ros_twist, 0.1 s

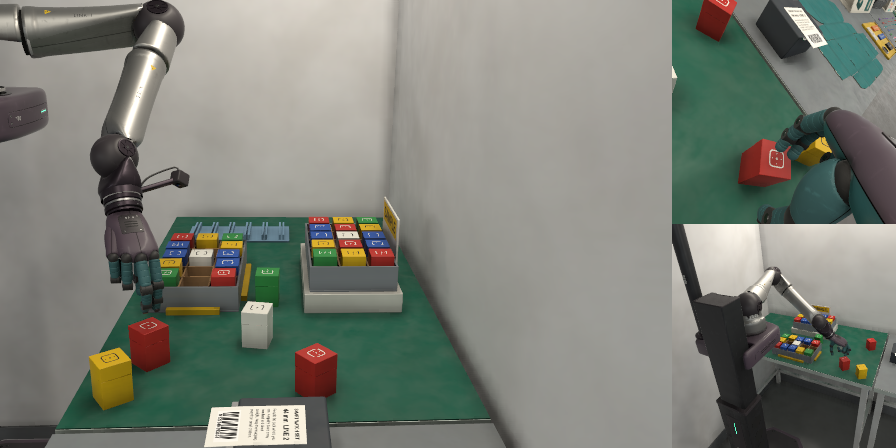R 431 -288 102, -1 0 -100, 42 -91 0, 54, tips 15 12 124, 24 81 125, 7 82 126, -10 40 66, -21 39 59. Base. Camera 667 -1239 520, 7 95 -29, 100 -6 3

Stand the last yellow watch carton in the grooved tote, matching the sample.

twist: {linear: {x: -0.029, y: -0.229, z: -0.004}, angular: {x: -0.08, y: 0.02, z: 0.22}}
gripper: {position: 0.055}
thumb: {thumb_x: 0.000, thumb_y: 0.000, thumb_z: 0.000}
index: {index_x: 0.000, index_y: 0.000, index_z: 0.000}
middle: {middle_x: 0.000, middle_y: 0.000, middle_z: 0.000}
ring: {ring_x: 0.000, ring_y: 0.000, ring_z: 0.000}
little: {little_x: 0.000, little_y: 0.000, little_z: 0.000}
cmd_vel: {linear: {x: 0.000, y: 0.000}, angular: {z: 0.00}}
